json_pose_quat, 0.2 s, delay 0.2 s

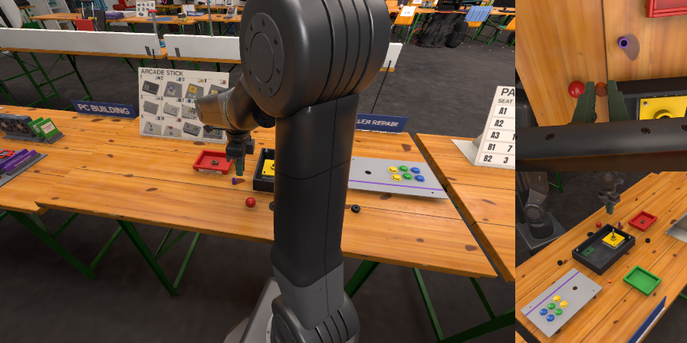R 349 320 107, 0 0 -100, 96 28 0, 14. Base. Camera -95 39 568, 67 33 -67, 45 -90 0
{"arm": {"position": [0.349, 0.320, 0.107], "rotation": [0.002, -0.599, -0.801, 0.000], "gripper": 0.014}, "base": [0.000, 0.000, 0.000]}

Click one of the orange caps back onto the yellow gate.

{"arm": {"position": [0.426, 0.283, 0.103], "rotation": [0.000, -0.599, -0.800, -0.001], "gripper": 0.007}}
